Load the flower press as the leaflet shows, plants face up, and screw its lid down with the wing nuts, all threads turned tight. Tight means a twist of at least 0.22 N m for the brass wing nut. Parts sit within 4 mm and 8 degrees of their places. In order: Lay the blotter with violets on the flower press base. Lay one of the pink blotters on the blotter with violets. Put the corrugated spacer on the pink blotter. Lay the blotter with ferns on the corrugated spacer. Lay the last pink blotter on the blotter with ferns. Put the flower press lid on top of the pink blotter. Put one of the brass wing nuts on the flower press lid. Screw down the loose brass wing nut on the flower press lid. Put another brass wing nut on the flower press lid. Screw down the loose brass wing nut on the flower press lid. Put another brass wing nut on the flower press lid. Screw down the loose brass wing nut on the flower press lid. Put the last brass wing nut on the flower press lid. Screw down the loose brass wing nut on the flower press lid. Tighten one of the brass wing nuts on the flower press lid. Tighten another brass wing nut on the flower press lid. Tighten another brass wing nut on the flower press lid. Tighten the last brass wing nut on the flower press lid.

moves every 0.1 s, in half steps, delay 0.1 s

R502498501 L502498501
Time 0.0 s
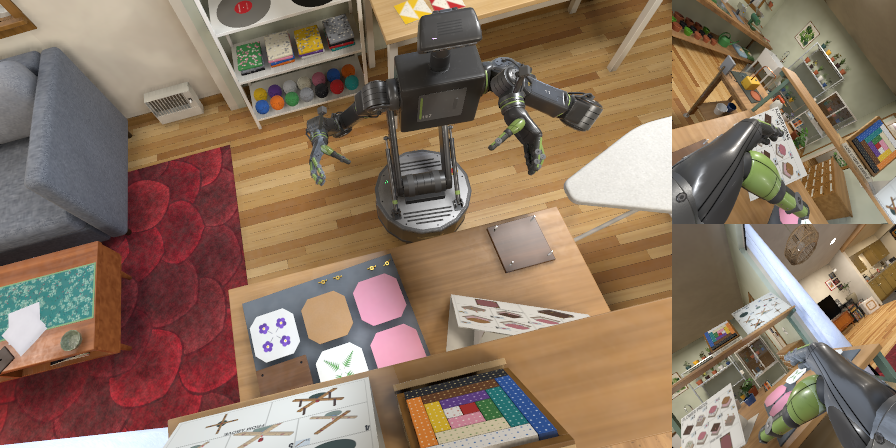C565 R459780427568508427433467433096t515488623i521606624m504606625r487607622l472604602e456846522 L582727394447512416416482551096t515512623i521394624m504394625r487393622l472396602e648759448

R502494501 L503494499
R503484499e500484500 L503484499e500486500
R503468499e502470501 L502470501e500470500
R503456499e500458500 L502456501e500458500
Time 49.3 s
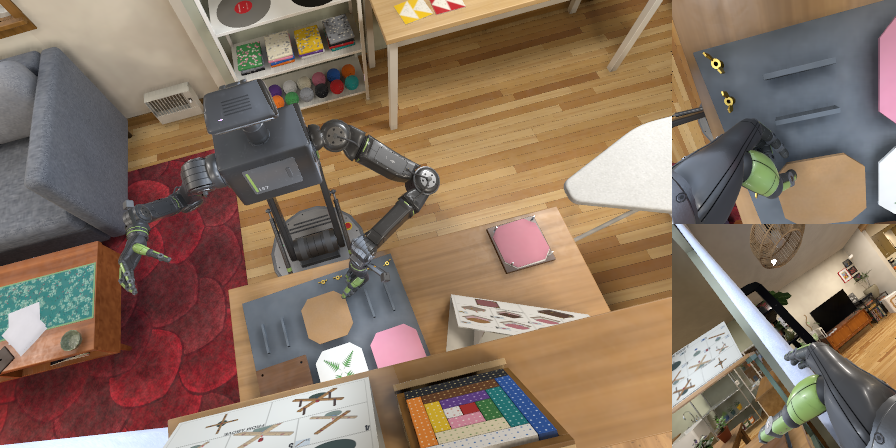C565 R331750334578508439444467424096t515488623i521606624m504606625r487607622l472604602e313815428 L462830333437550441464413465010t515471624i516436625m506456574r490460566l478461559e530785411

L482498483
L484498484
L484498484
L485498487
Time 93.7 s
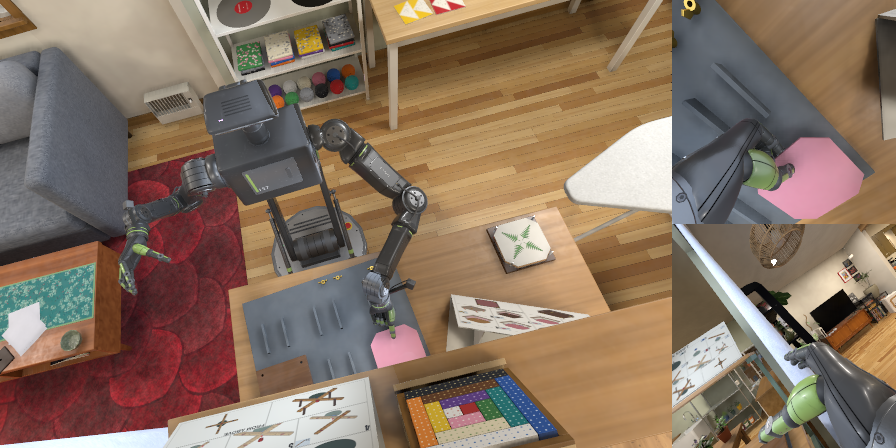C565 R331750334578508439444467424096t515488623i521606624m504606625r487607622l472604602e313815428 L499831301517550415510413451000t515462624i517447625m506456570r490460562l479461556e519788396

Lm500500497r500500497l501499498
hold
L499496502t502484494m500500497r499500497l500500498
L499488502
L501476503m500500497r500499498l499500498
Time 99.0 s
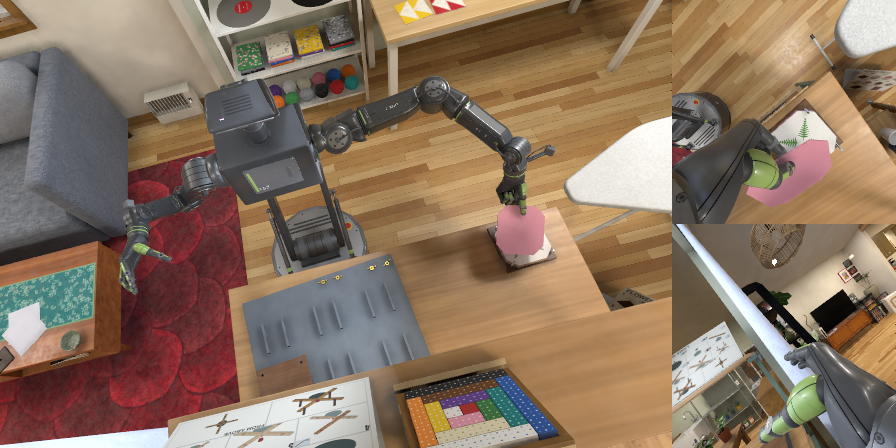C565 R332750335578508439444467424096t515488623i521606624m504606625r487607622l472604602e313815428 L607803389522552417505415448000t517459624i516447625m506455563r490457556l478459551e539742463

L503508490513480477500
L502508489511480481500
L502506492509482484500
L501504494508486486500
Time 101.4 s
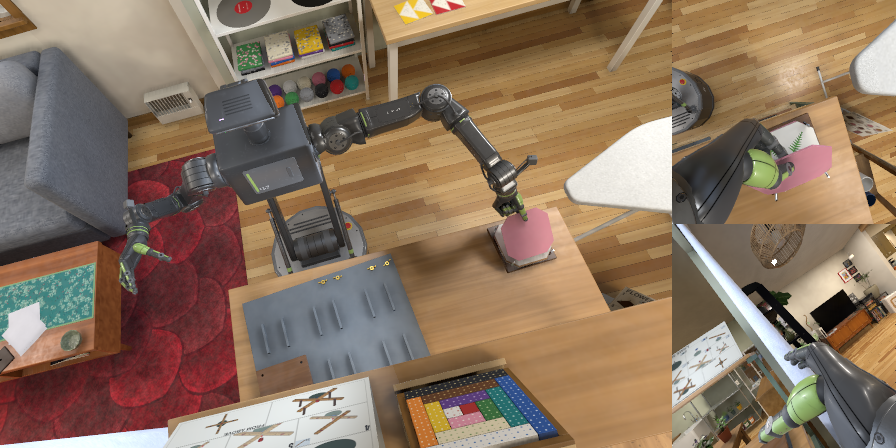C565 R332750335578508439444467424096t515488623i521606624m504606625r487607622l472604602e313815428 L609811387553556436516419443000t516460624i516447625m506455563r490457556l478459551e541747459

L497532505490498506500
L496532507489496507500
L496532507488496509500
L496530507488498509500
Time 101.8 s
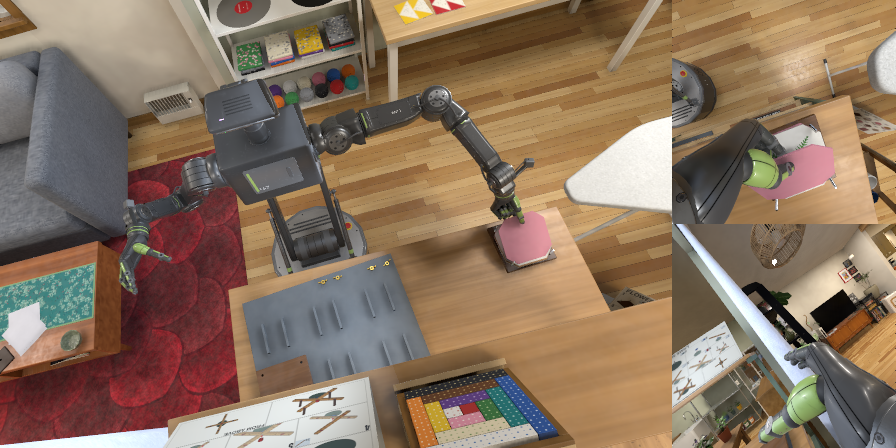C565 R332750335578508439444467424096t515488623i521606624m504606625r487607622l472604602e313815428 L609818388551554433521416450000t516459624i516447625m506455563r490457556l478459551e541747459

L497526505489498507500
L496522502492498507500t500487494
L497522501493498505500
L499518502495498504500
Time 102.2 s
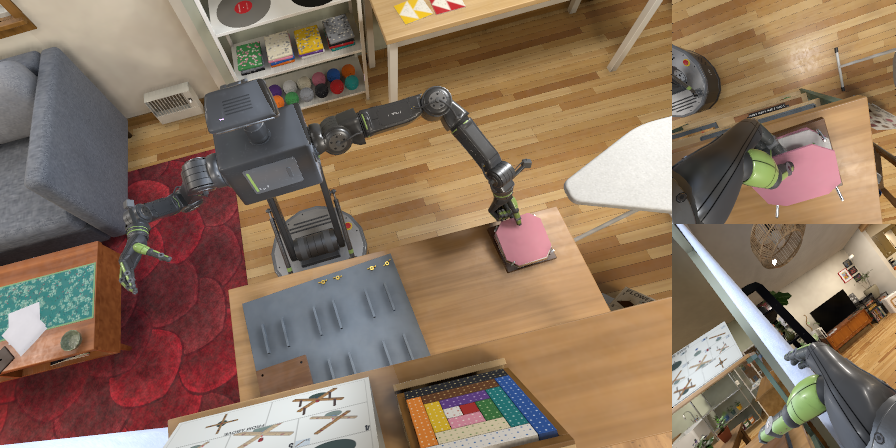C565 R332750335578508439444467424096t515488623i521606624m504606625r487607622l472604602e313815428 L608824389550551430527414457000t516459623i516446625m506455563r490457556l478459551e541748459

L497516501496498502500t500490497i502511496
Lt500497499i501504499
L498498499t500501500i500499500
L498494499t500503500i499497500
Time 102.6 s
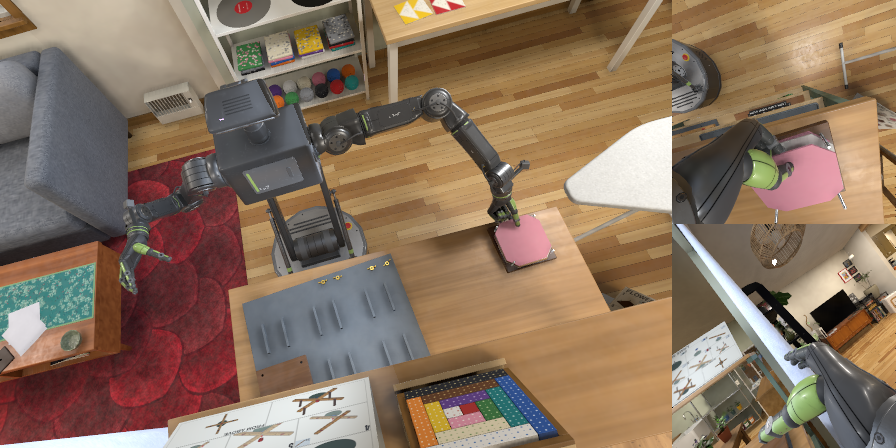C565 R332750335578508439444467424096t515488623i521606624m504606625r487607622l472604602e313815428 L608827389550550429529413459000t515460623i516445626m506455563r490457556l478459551e541749458

Lt500505500i499495499
Lt500509500i499492499m500501505r500500503l501501504
Lt500507501m500501504r500501504l500501503
Li500496501m500501508r500502507l501502506
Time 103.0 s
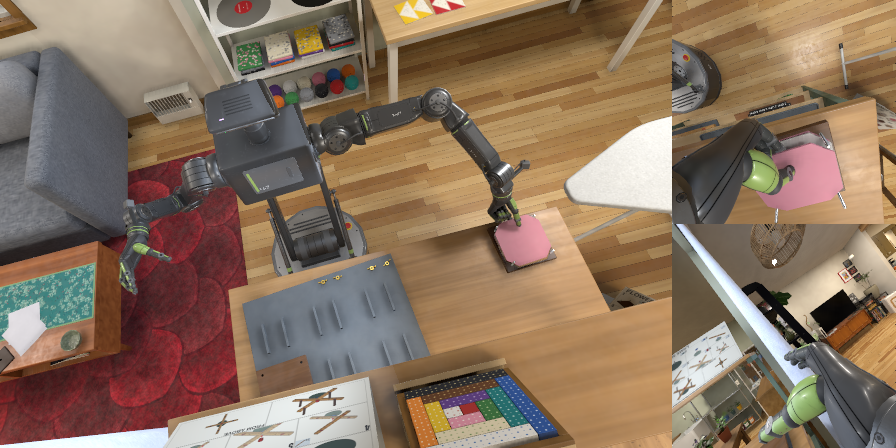C565 R332750335578508439444467424096t515488623i521606624m504606625r487607622l472604602e313815428 L608827389550550429529413459004t515466623i516439625m507456565r490458558l478459553e541749458

Lr500501504l500501503
Li500501500m500499504r500499503l500500503
Lm500500502r500500502l500500502
L497498501m500500502r500500502
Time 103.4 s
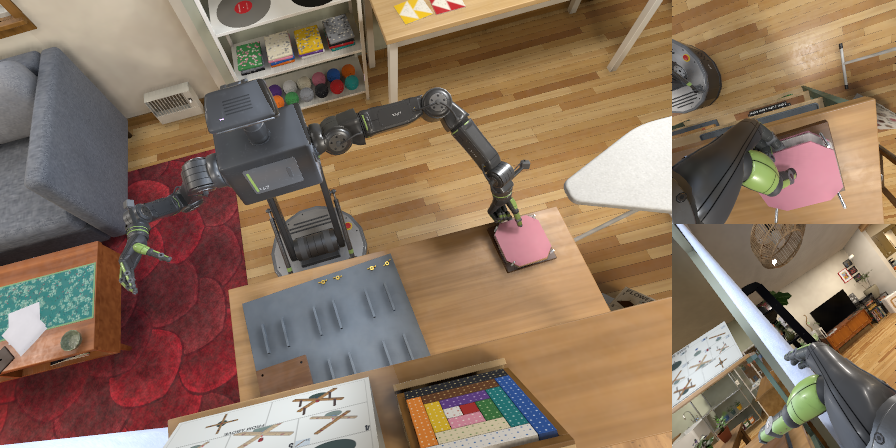C565 R332750335578508439444467424096t515488623i521606624m504606625r487607622l472604602e313815428 L608827389550550429529413459008t515469624i516437625m507456572r490458563l478460557e541749458

L496498507l501500502
L495496516m500500502r500500501
L495496520r500501501l501500501
L494496519
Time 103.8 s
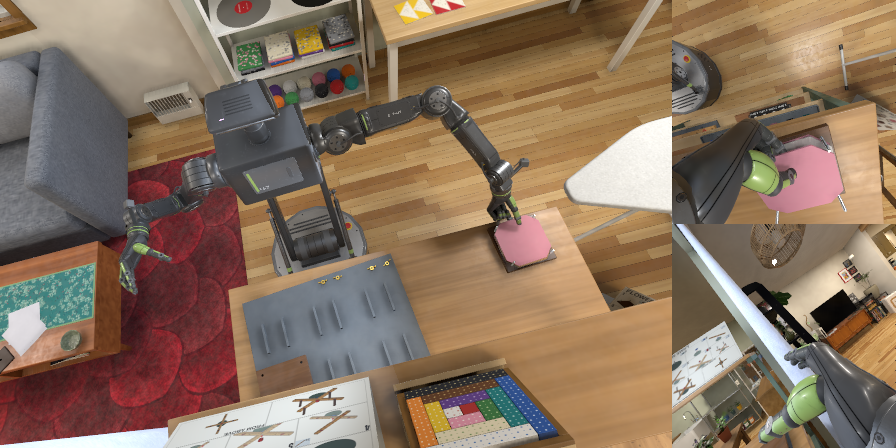C565 R332750335578508439444467424096t515488623i521606624m504606625r487607622l472604602e313815428 L608827391550550429529413459008t515469624i515437625m507457574r490459565l479461559e541747459

L494498519r500501501
L494496518
L494494522
L493486524
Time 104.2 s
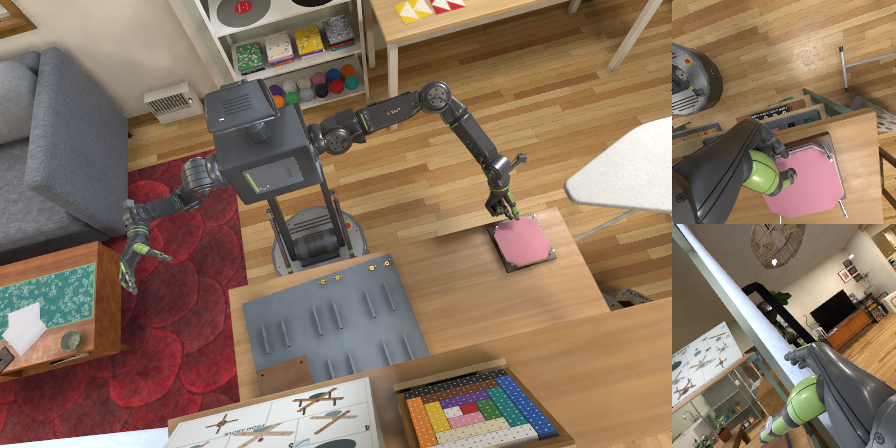C565 R332750335578508439444467424096t515488623i521606624m504606625r487607622l472604602e313815428 L607827396550550429529413459008t515469624i515437625m507457574r490460566l479461559e540744461

L494472519
L492458509
L482446494502498501500e491474516
L468446475503494502500e492474509
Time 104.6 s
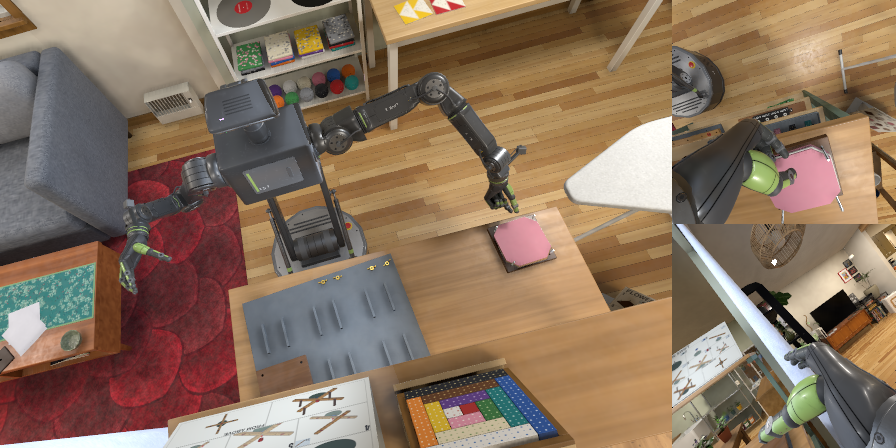C565 R332750335578508439444467424096t515488623i521606624m504606625r487607622l472604602e313815428 L606820399550550429529413459008t515469624i515437625m507457574r490460566l479461559e538737464

L451466449507490504500
L437488429508488507500
L429498418508488507500
L430498416506488506500
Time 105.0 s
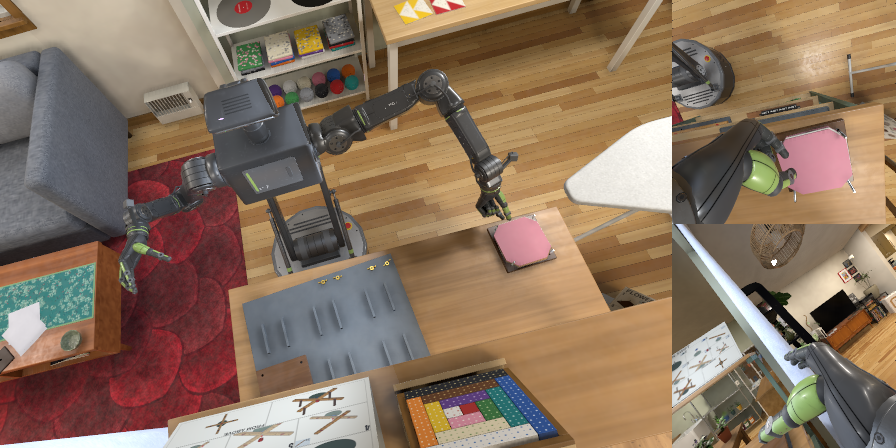C565 R331750335578508438444467424096t515488623i521606624m504606625r487607622l472604602e313815428 L595814388553555435535417457008t515469624i515437625m507457574r490460566l479461559e538734463

L429500418506486506500
L429498418506486506500
L433498420506486506500
L432498422506486506500e500626428
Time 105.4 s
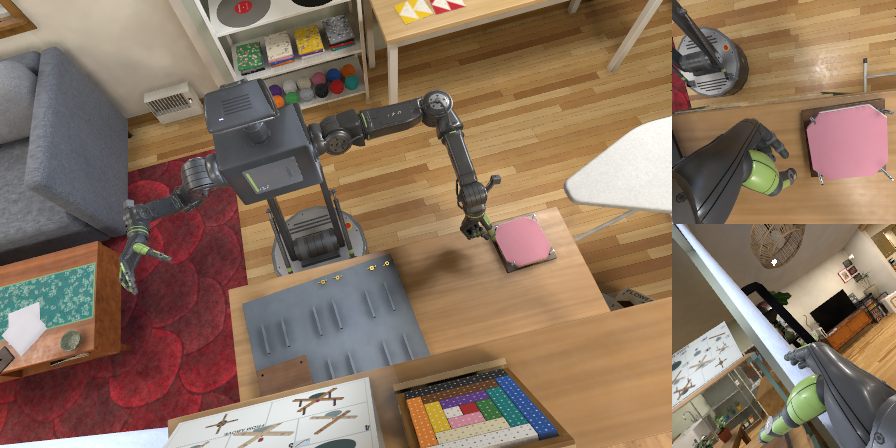C565 R331750335578508439444467424096t515488623i521606624m504606625r487607622l472604602e313815428 L578815369556561445544421457008t515469624i515437625m507457574r490460566l479461559e542758453

L430498421506484506500e492600410
L429496418506486506500
L431498419506486506500
L434498425506488506500
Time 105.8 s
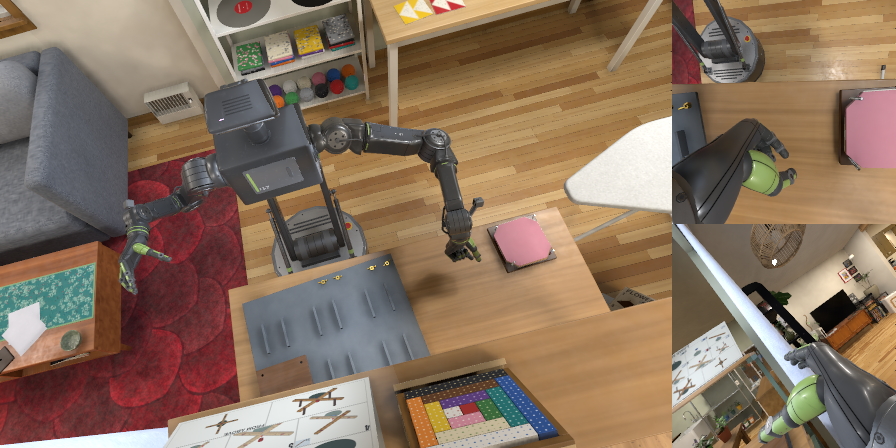C565 R331750335578508439444467424096t515488623i521606624m504606625r487607622l472604602e313815428 L563815352558567454552425459008t515469624i515437625m507457574r490460566l479461559e539776433

L442498437506490506500
L453498450504492505500
L466500462502494504500
L477500475501496503500
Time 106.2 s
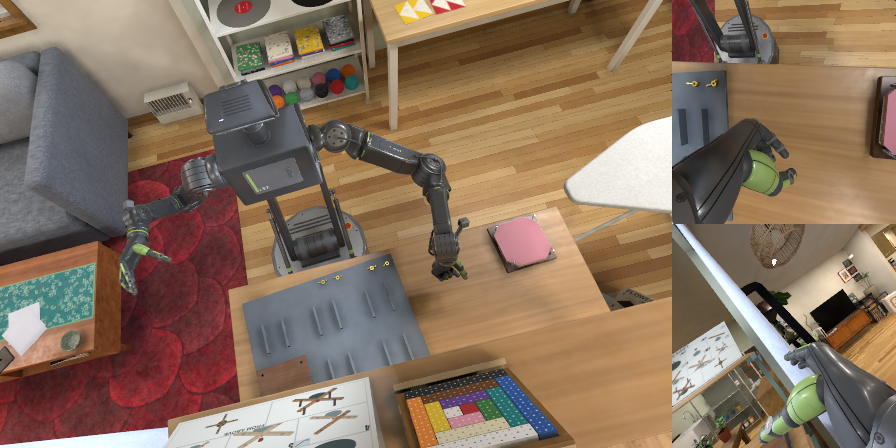C565 R331750334578508439444467424096t515488623i521606624m504606625r487607622l472604602e313815428 L554815341559570459557429459008t515469624i515437625m507457574r490460566l479461559e535780420

L488498489
hold
hold
hold
hold
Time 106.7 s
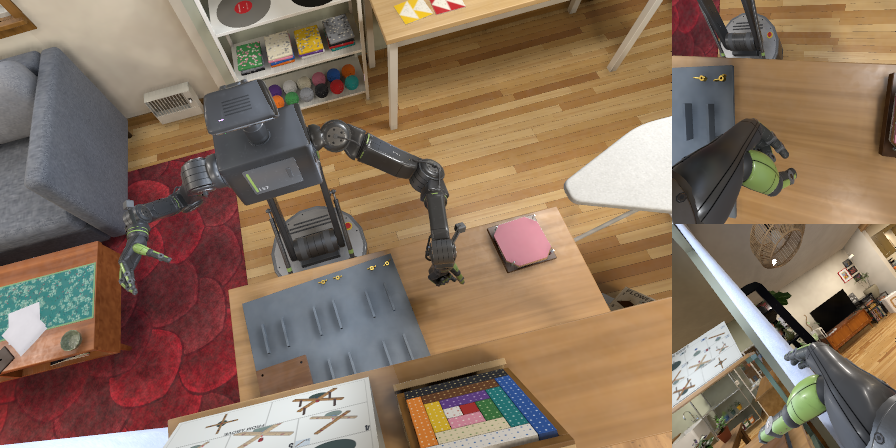C565 R331750334578508439444467424096t515488623i521606624m504606625r487607622l472604602e313815428 L552815338558571460558429460008t515469624i515437625m507457574r490460566l479461559e533781415

hold
L501500503
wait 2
L501498503
L501498503500498500500 B499498496
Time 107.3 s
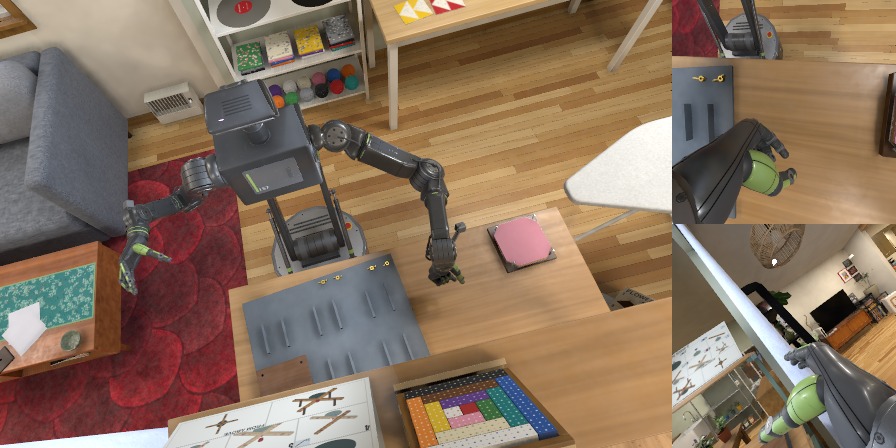C565 R331750334578508439444467424096t515488623i521606624m504606625r487607622l472604602e313815428 L552815339558571460558429460008t515469624i515437625m507457574r490460566l479461559e534781416

L499498502 B498492487
B496484474
B494476462
B491470451
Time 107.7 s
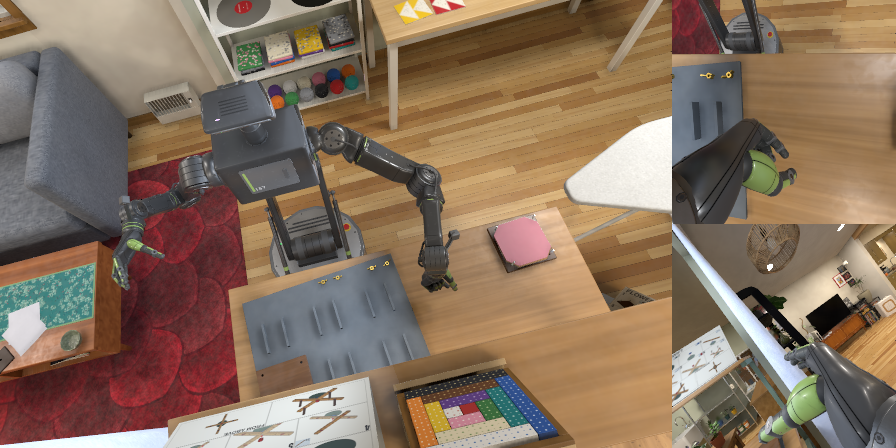C565 R323749339575508434440467427096t515488623i521606624m504606625r487607622l472604602e310815432 L543816331556571458557430457008t515469624i515437625m507457574r490460566l479461559e529781411

B489464441
B488460433
B487457427
B486455424
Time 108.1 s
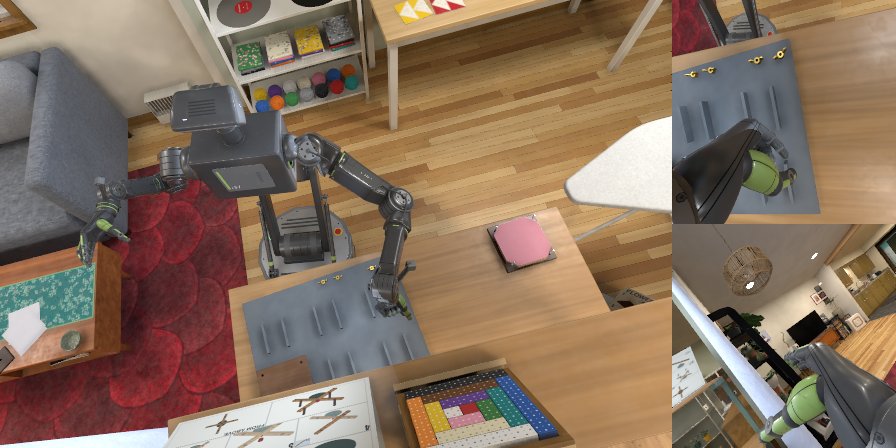C565 R284750361560508420426467442096t515488623i521606624m504606625r487607622l472604602e291815456 L498815307546571447546429446008t515469624i515437625m507457574r490460566l479461559e500781386

B486454424
B486456426
B487458430
B488461436
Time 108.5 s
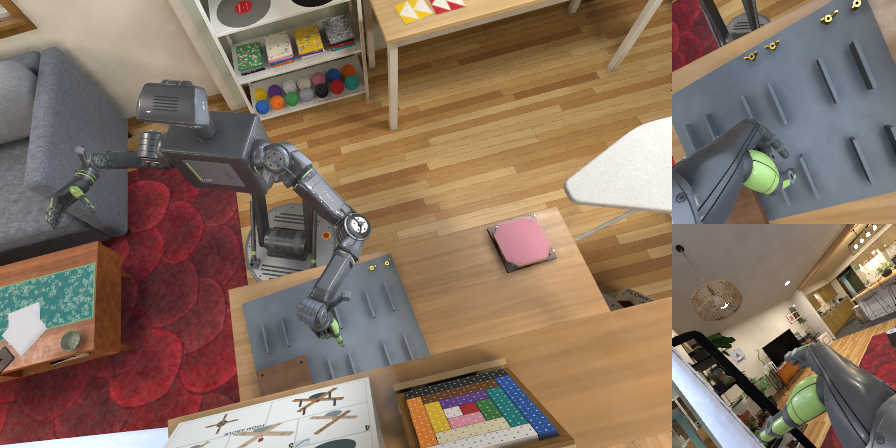C565 R253750388543508410416468457096t515488623i521606624m504606625r487607622l472604602e281815477 L452815293535571439535429438008t515469624i515437625m507457574r490460566l479461559e475781372

B490466444
B492473453
B494479465
B497486478
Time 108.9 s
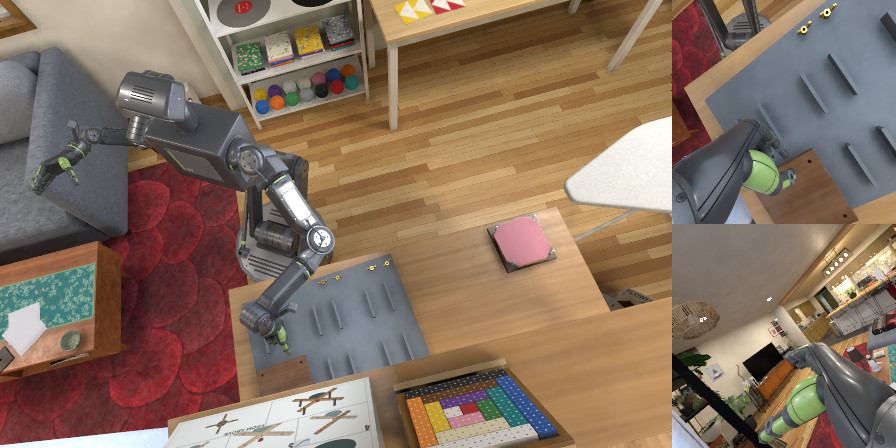C565 R233750415528508404410468471096t515488623i521606624m504606625r487607622l472604602e274815499 L414815289525571434524429434008t515469624i515437625m507457574r490460566l479461559e447781362

B499494490
hold
hold
hold
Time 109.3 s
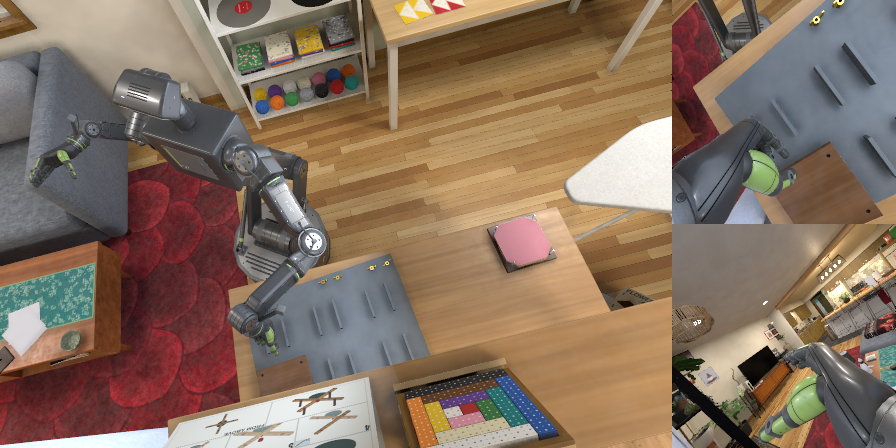C565 R230750420525508403409467474096t515488623i521606624m504606625r487607622l472604602e273815505 L408815289523571433522429433008t515469624i515437625m507457574r490460566l479461559e440781361

hold
hold
Lt500501500i500498500
Lt499509502i500489503m499499508
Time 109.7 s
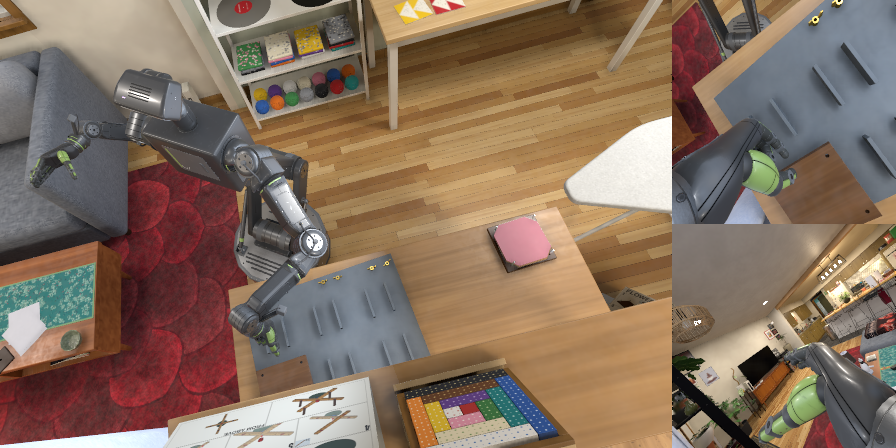C565 R230750419525508403409467474096t515488623i521606624m504606625r487607622l472604602e273815505 L408815289523571433522429433008t515469624i515437625m507457574r490460566l479461559e440781361

Lt499524503i500475503m498488532
Lt500534500i504466500m498465546
Lt501533497i505472497m498444540
Lt501521496i506482496m502451519
